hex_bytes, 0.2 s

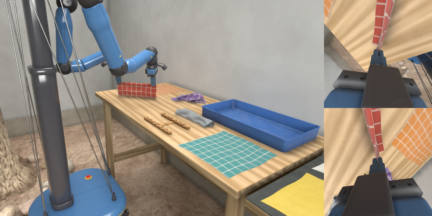R -53 369 1576, 5 97 26, 19 -26 95, 3. L -296 369 1629, 5 96 26, -20 26 -94, 3. Base. Camera 478, 0 32 95, 100 -1 0

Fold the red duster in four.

80577783E7E38007FEF0B7F688483B82080A800F25800800800
